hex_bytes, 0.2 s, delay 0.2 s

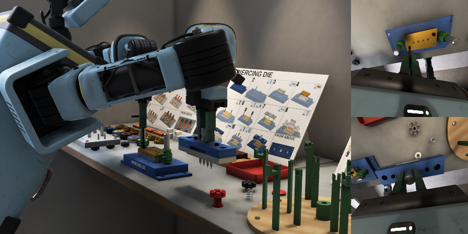R 73 242 1268, 1 100 0, 51 0 -86, 24. L -95 256 1530, 0 100 0, 10 0 -100, 4. Base. Camera 384, 0 15 99, 100 0 0

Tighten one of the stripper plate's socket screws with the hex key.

800800800800800800FF38077F27EE7FC808BEBFEF800800800
